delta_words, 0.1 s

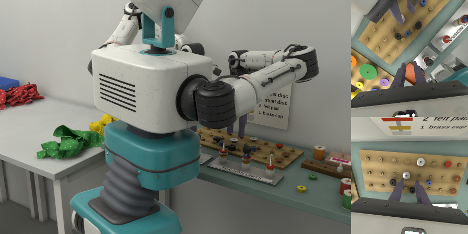R 216 526 1369, 0 100 0, 73 0 -68, 37. L 58 499 1342, 0 100 0, 23 0 -97, 26. Base. Camera 585, 0 33 95, 100 0 0

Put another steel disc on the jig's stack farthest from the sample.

R down 6 away 13 ccw 14 L right 0 B500500500
